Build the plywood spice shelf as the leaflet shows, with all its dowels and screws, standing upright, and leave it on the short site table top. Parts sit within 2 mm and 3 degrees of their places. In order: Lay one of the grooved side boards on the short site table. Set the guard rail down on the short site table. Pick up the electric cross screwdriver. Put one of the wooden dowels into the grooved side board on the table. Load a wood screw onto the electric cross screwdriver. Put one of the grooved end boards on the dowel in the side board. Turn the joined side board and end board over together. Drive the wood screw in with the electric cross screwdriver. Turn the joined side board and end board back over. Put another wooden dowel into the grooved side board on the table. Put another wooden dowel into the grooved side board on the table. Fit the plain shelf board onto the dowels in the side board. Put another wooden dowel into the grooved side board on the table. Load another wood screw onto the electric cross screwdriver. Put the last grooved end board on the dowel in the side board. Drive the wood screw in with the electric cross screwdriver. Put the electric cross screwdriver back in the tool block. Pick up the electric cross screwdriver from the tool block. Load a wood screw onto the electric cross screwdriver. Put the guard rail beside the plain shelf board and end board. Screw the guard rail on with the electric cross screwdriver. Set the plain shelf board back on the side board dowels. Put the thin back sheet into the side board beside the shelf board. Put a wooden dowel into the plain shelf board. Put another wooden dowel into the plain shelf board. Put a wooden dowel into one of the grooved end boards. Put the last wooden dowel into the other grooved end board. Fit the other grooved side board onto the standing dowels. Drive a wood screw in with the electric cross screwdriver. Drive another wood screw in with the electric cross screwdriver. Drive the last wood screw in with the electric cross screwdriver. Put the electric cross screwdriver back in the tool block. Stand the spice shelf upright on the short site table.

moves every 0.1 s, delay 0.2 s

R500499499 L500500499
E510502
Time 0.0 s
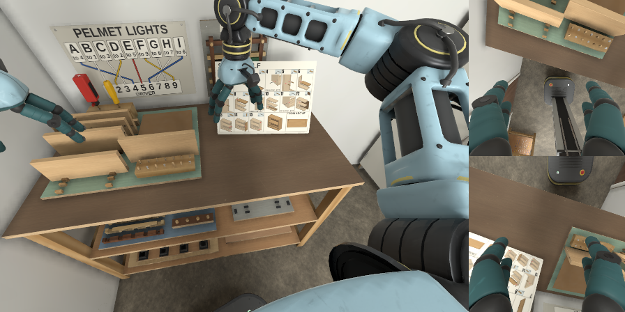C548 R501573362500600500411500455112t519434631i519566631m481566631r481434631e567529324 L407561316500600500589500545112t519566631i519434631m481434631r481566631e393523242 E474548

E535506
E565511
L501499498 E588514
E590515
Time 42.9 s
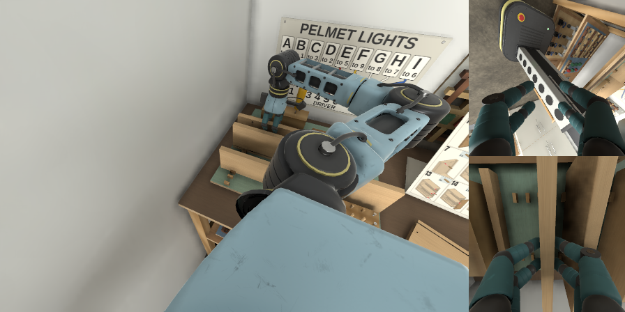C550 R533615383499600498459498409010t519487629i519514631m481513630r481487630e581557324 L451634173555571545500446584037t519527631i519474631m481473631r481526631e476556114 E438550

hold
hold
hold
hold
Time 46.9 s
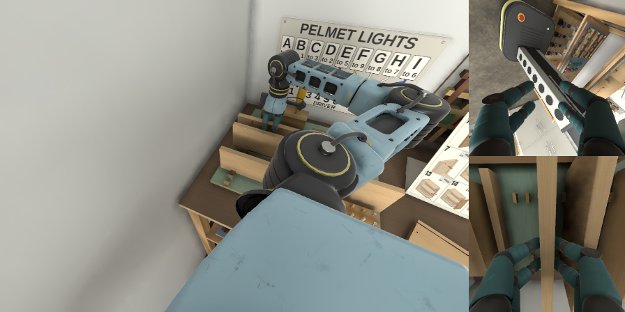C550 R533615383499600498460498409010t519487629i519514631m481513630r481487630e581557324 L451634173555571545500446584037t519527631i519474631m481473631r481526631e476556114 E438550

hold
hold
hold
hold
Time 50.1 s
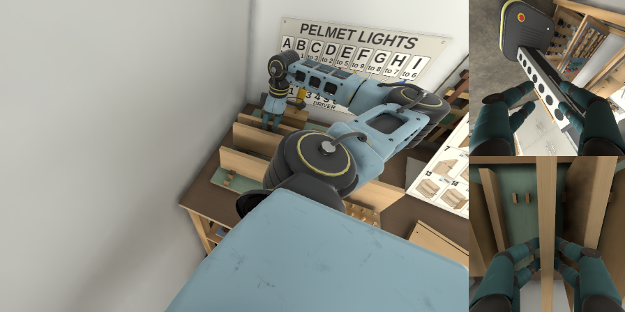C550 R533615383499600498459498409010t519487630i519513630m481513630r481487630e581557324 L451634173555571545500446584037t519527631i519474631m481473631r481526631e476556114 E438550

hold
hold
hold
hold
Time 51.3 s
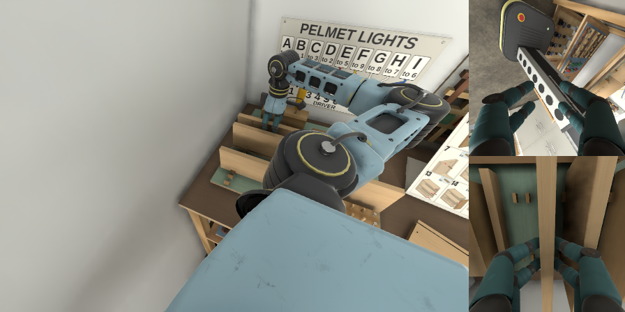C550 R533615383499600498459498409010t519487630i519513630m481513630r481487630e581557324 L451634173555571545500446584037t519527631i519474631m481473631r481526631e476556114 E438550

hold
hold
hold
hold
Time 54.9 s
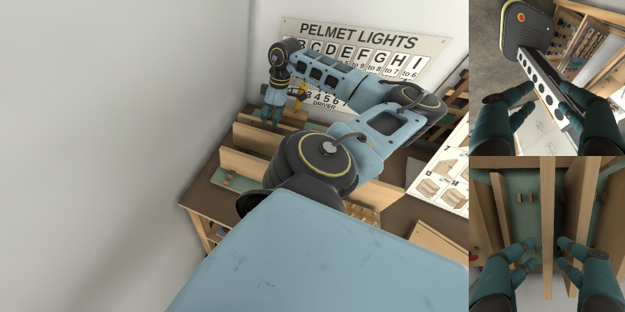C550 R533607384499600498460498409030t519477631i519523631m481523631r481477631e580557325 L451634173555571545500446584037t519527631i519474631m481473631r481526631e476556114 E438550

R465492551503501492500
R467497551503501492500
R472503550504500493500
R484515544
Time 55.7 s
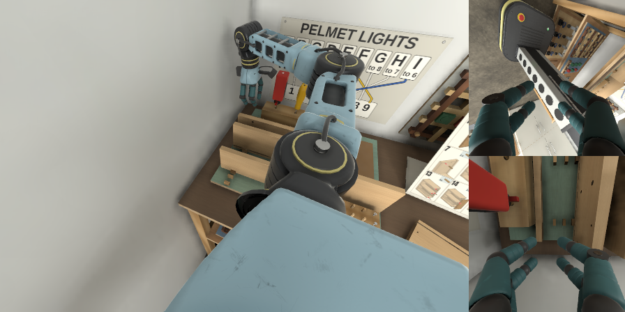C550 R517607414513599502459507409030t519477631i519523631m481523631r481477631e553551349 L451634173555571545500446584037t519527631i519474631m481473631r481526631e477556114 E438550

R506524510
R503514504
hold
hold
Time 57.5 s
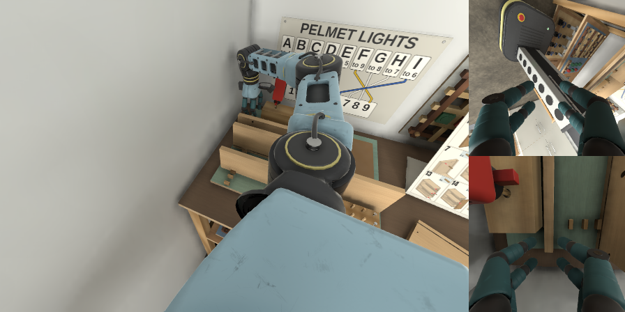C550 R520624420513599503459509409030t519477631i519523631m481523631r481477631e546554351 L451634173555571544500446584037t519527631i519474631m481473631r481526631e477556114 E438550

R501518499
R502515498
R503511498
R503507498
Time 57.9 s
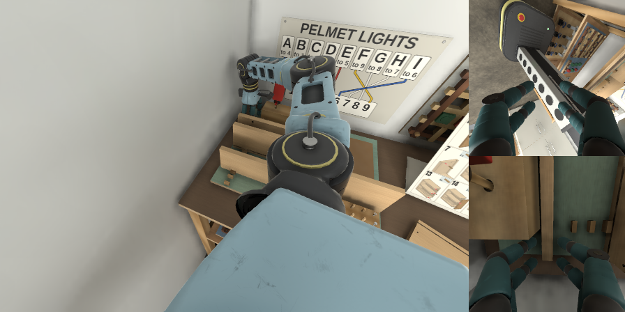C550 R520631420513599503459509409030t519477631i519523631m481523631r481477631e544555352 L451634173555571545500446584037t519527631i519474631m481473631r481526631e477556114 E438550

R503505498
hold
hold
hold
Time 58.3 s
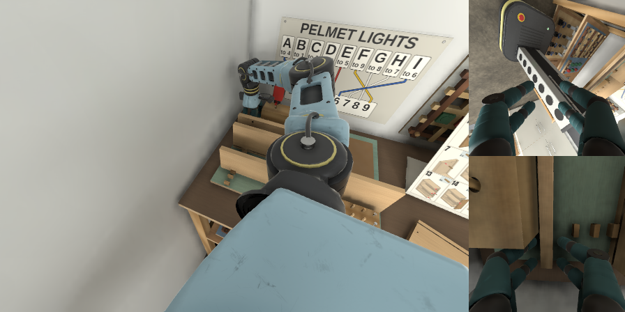C550 R521634419513599503459509409030t519477631i519523631m481523631r481477631e544555352 L451634173555571545500446584037t519527631i519474631m481473631r481526631e477556114 E438550

hold
Rt500505500i500496500m500496500r500504500
hold
Ri500496500m500496500
Rt500505500i500496500m500496500r500504500
Rt500505500i500496500m500496500r500504500
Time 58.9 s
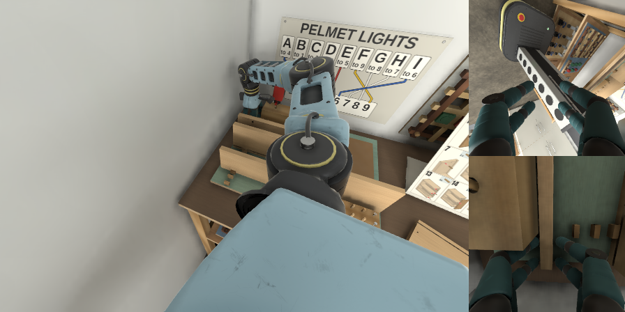C550 R521635419513599503459509409023t519482631i519520631m481520631r481480631e544556352 L451634173555571544500446584037t519527631i519474631m481473631r481526631e477556114 E438550

Ri500496500m500496500
Rt500501500i500496500m500496500r500504500
Rt500499500i500501500m500501500r500504501
Ri500501500
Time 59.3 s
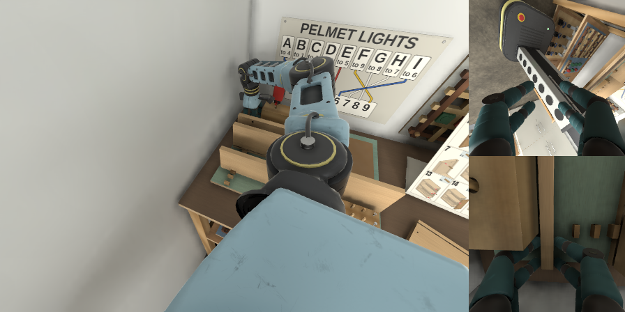C550 R521634419513599503459509409016t519485631i519517631m481517631r481483631e544556352 L451634173555571544500446584037t519527631i519474631m481473631r481526631e477556114 E438550

Rt500508497i500489496m500489496r500509497
Rt500524488i500465481m500465481r500532481
Rt500535476i500451460m500451460r500546459
Rt500537471i500450451m500450451r500548450
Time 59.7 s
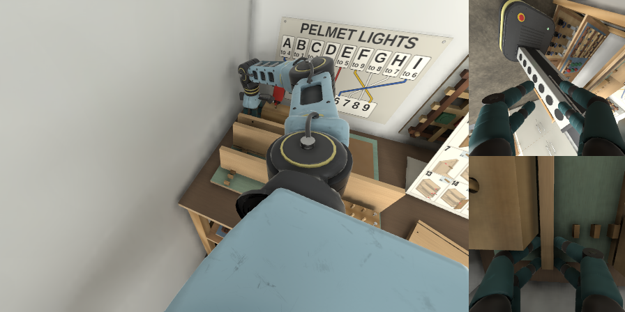C550 R521635419513599503459509409014t519486631i519516631m481516631r481486631e544556352 L451634173555571544500446584037t519527631i519474631m481473631r481526631e477556114 E438550

Rt500536472r500548451
Rt500535474r500547453
hold
hold
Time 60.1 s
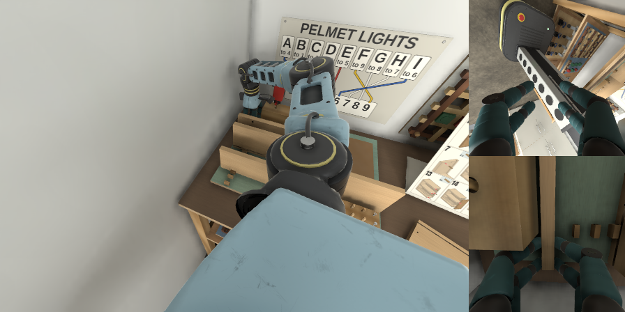C550 R521635419513599503459509409010t519488629i519515631m481515630r481488630e544555352 L451634173555571544500447584037t519527631i519474631m481473631r481526631e477556114 E438550

hold
hold
R499496498
R499492497
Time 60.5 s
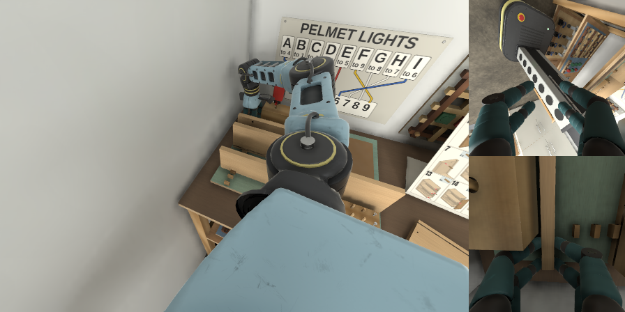C550 R521635419513599503459509409010t519488629i519515631m481515630r481488630e544556352 L451634173555571544500447584037t519527631i519474631m481473631r481526631e477556114 E438550

R498486496
R497481495
R495475493
R495468491
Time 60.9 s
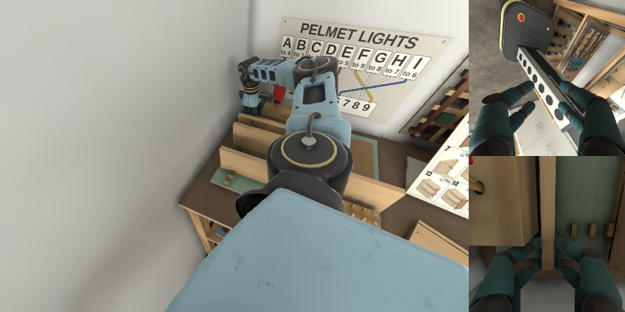C550 R520632419513599504459509409010t519488629i519515631m481515630r481488630e545555351 L451634173555571544500447585037t519527631i519474631m481473631r481526631e477556114 E438550

R495464490
R495463489
R496468490t500535475i500450450
R497475492
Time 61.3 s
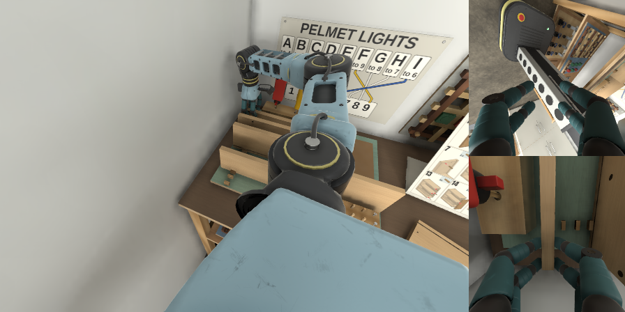C550 R519623416513599504459509409010t519488629i519515631m481515630r481488630e550553350 L451634173555571544500447585037t519527631i519474631m481473631r481526631e477556114 E438550

R499485495
hold
hold
hold
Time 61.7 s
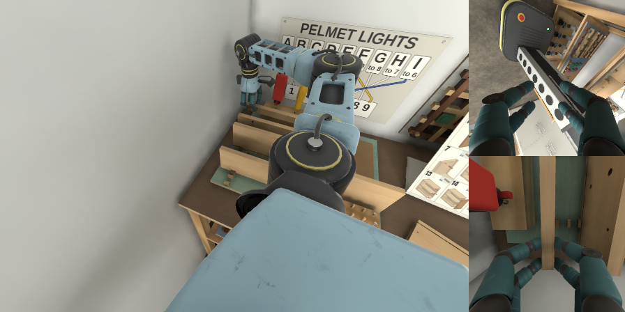C550 R518613414513599504459509409010t519488629i519515631m481515630r481488630e553552349 L451634173555571544500446584037t519527631i519474631m481473631r481526631e477556114 E438550

R499490497
R498479495
R496465490
R494457484
R488461471499500500500
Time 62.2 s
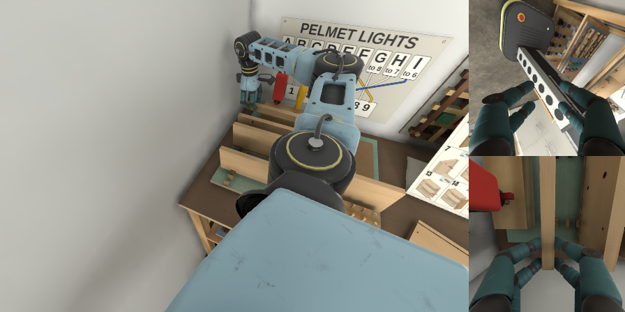C550 R517611413513599504459509409010t519488629i519515631m481515630r481488630e553551348 L451634173555571544500447585037t519527631i519474631m481473631r481526631e477556113 E438550

R483473458
R479486447498500500500
R477494441497500500500t500534476i500450449m500450450r500547454
R476498439496500501500
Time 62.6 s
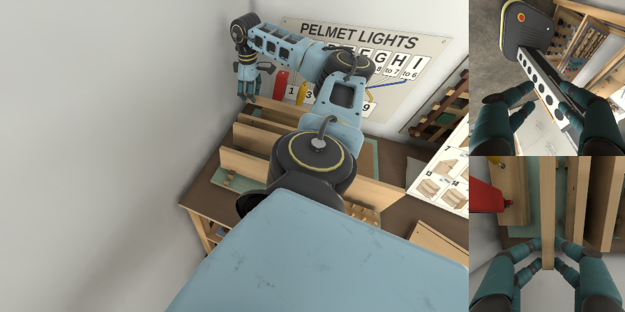C550 R514598405513599504459509409010t519488629i519515631m481515630r481488630e557550346 L451634173555571544500447585037t519527631i519474631m481473631r481526631e477556114 E438550

R476499438496500501500e511503494
R476500439496500501500
R476500439496500501500
R475500439496500501500
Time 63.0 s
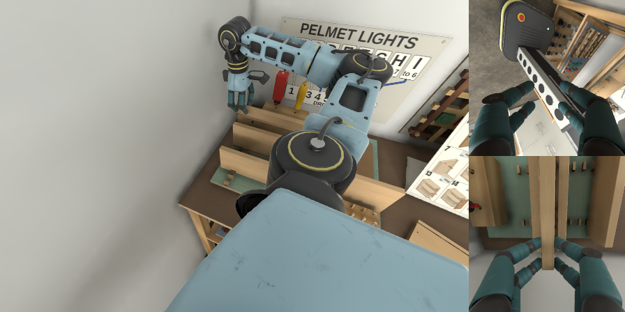C550 R507597388512599502459507409010t519488629i519515630m481515630r481488630e563550343 L451634173555571544500447584037t519527631i519474631m481473631r481526631e477556114 E438550

R475499438496500501500
R475499438496500501500
R476501439496499501500
R477505440496499500500
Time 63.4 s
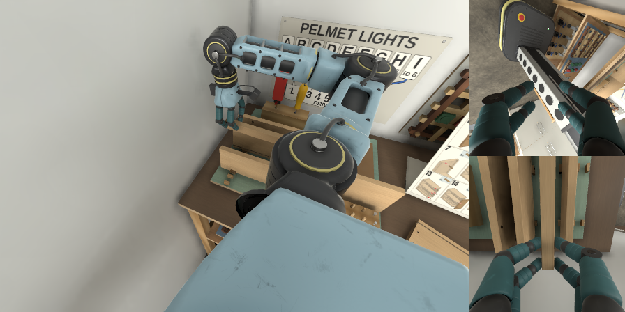C550 R497596364511599500459504409010t519488629i519515630m481515630r481488630e564550342 L451634173555571544500447584037t519527631i519474631m481473631r481526631e477556114 E438550

R478511444496500500500
R481524453
R485537463497500501500
R490547474
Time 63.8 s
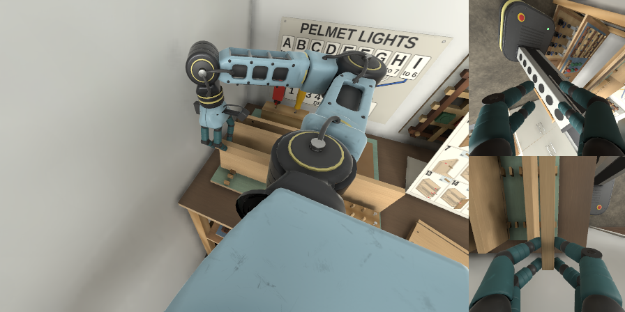C550 R490597346510599498460502409010t519488629i519515630m481515630r481488630e559550345 L451634173555571544500446584037t519527631i519474631m481473631r481526631e477556114 E438550

R493552481
R495552485
R496550487
R498545491
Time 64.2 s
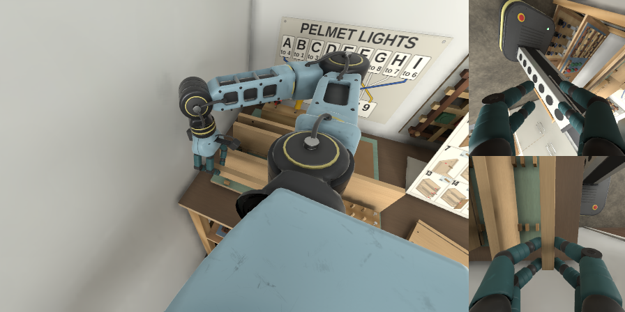C550 R485610334510599496459500409010t519488629i519515630m481515630r481488630e555551348 L451634173555571545500446584037t519527631i519474631m481473631r481526631e477556114 E438550

R499539495
R500531498
R501522499t500534477i500450448m500451449r500547455
R501513499
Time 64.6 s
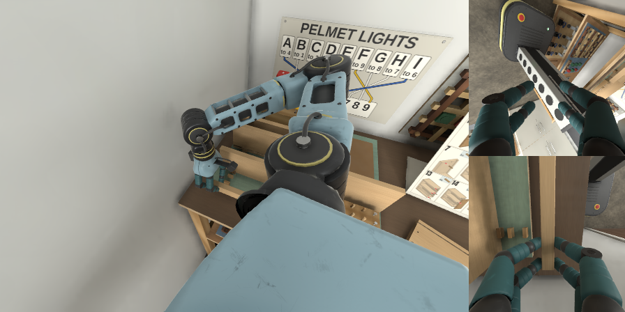C550 R484628331510599495459499409010t519488629i519515630m481515630r481488630e550554350 L451634173555571545500446584037t519527631i519474631m481473631r481526631e477556114 E438550

hold
hold
hold
R500503500
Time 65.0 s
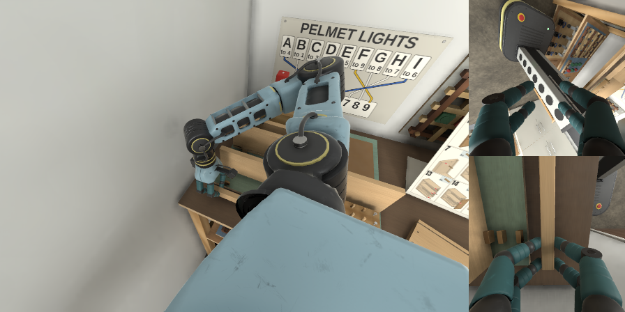C550 R484634330509599495459499409010t519488629i519515630m481515630r481488630e549555351 L451634173555571545500446584037t519527631i519474631m481473631r481526631e477556114 E438550

R500507500
R500508500
R500507500
R500504500
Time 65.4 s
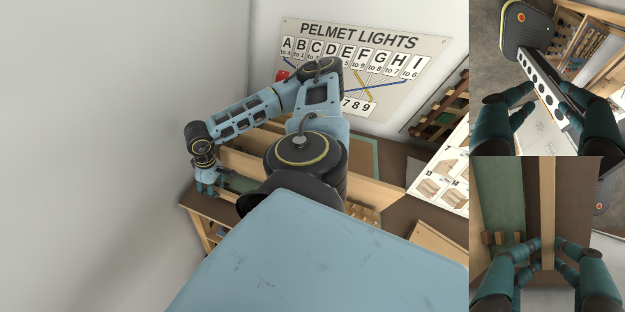C550 R484636330509599495459499409010t519488629i519515630m481515630r481488630e548555351 L451634173555571545500446584037t519527631i519474631m481473631r481526631e477556114 E438550

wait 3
R501500500t500519491i500467479m500467480r500529482
Rt500501500i500501500m500499500r500499500
Rt500498500i500502500m500502500r500498500
Rt500496500i500504500m500504500r500496500
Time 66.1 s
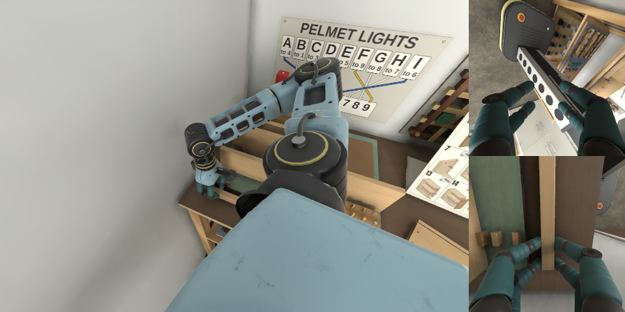C550 R483638330509599495459499409011t519488629i519515631m481515630r481488630e547556351 L451634173555571545500446584037t519527631i519474631m481473631r481526631e477556114 E438550

Rt500493500i500506500m500506500r500492500
Rt500491501i500506500m500507500r500491501
Rt500494501i500504500m500504500r500493501
hold
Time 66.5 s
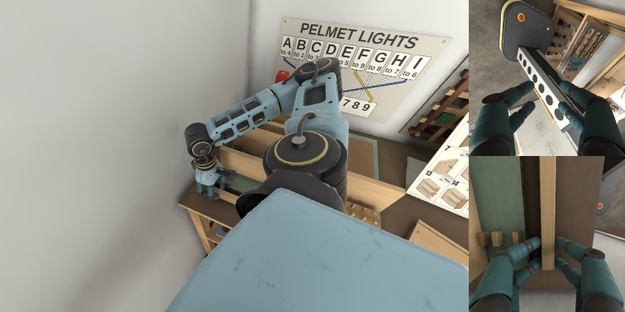C550 R484638331510599495459499409020t519483630i519519631m481519631r481483630e548556351 L451634173555571545500446584037t519527631i519474631m481473631r481526631e477556114 E438550

R500496499r500499500
R500488499
R501476500t500487500i500512500m500512500r500488500
R502464502501500501500t500484500i500516500m500516500r500484500
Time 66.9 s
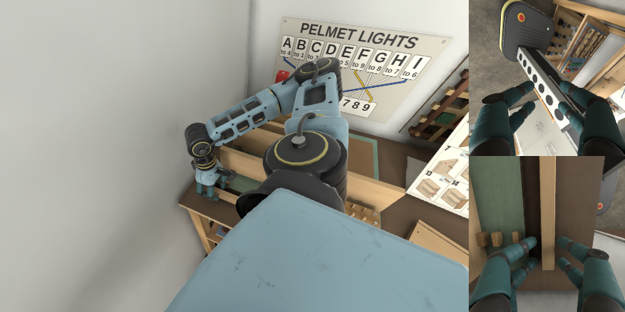C550 R484638330510599495459499409029t519478631i519523631m481523631r481477631e548556351 L451634173555571545500446584037t519527631i519474631m481473631r481526631e477556114 E438550

R505453505501500502500
R509445509502500503500t500493500
R513441513503499504500
R515439516503499505500
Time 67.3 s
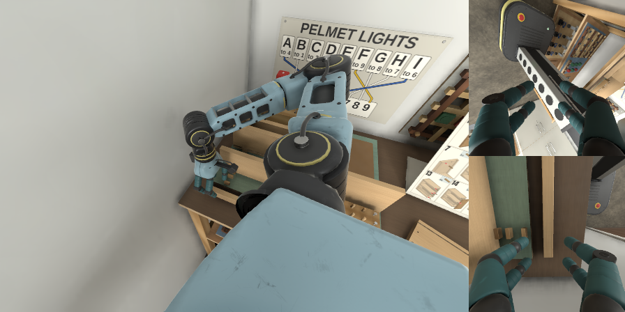C550 R484626331508600496459499409055t519464631i519535631m481535631r481465631e552553349 L451634173555571545500446584037t519527631i519474631m481473631r481526631e477556114 E438550

R519443521503499504500
R523449529503500503500e532497477
R528459537503500501500e529499477
R532468544504500500500e525502478
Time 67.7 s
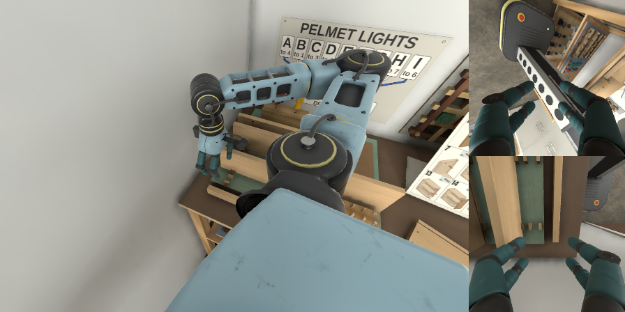C550 R488606336502600499460500408061t519461631i519539631m481539631r481461631e563548343 L451634173555571545500446584037t519527631i519474631m481473631r481526631e477556114 E438550

R536475548504500499500
R537478549504500498500
R537479550504500497500
R537480550504500497500
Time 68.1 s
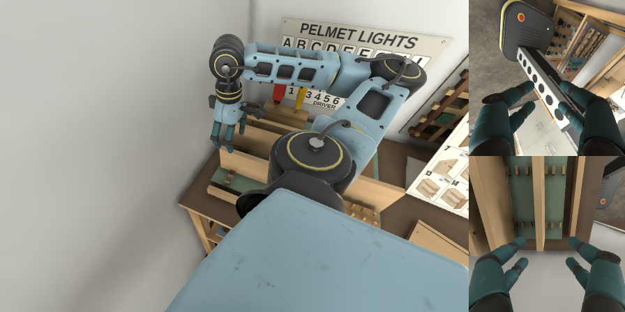C550 R498594350501600503460503408061t519461631i519539631m481539631r481461631e573548335 L451634173555571545500446584037t519527631i519474631m481473631r481526631e477556114 E438550

R537480550504500497500
R537480551505500498500
R537479550505500498500
R537480550505500498500e499487499
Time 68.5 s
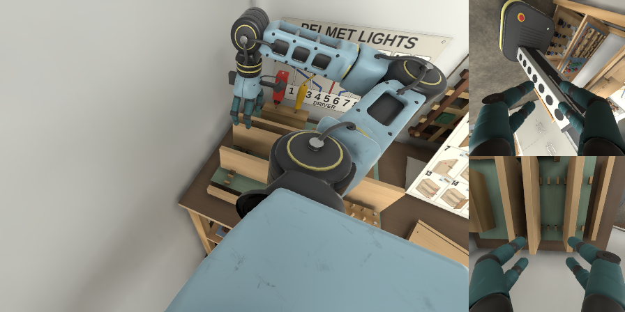C550 R511587368503600507461507408061t519461631i519539631m481539631r481461631e576547331 L451634173555571545500446584037t519527631i519474631m481473631r481526631e477556114 E438550

R537479550505500497500e497484501
R536479550505500497500
R535481551
R534485551502501499500
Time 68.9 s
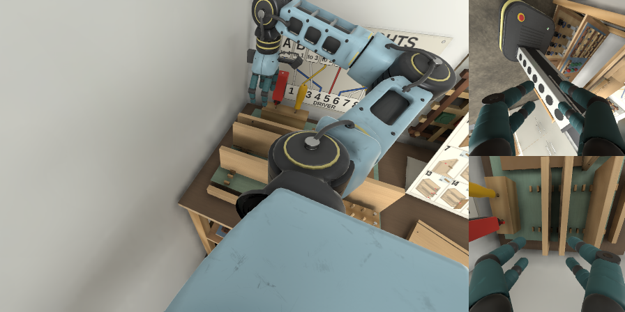C550 R523580385504599511461512409061t519461631i519539631m481539631r481461631e576544330 L451634173555571545500446584037t519527631i519474631m481473631r481526631e477556114 E438550

R532489552500501500500
R529494553497500501500
R527499554496500502500
R525502554495500503500
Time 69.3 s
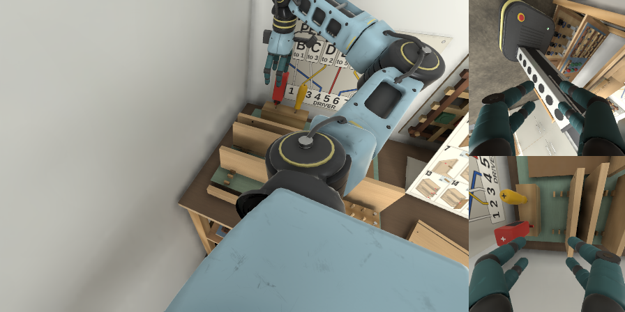C550 R535574403505599512461513409061t519461631i519539631m481539631r481461631e572542335 L451634173555571545500446584037t519527631i519474631m481473631r481526631e477556114 E438550

R519510541493501503500
R511519523493500502500
R504519508495500500500
R501511502498500499500
